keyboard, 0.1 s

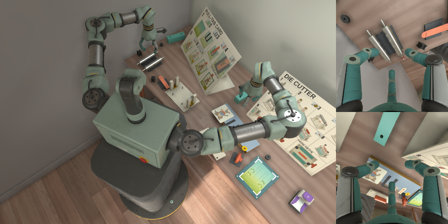R 416 980 622, 0 100 0, 54 0 -84, 66, tips 0 -41 146, 36 21 147, -35 20 147. L -118 952 989, 0 100 0, 64 0 -77, 66, tips 0 41 147, 36 -21 147, -35 -21 146. Base. Camera 1110, -1 87 49, 100 1 0

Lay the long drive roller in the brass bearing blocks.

L> f19
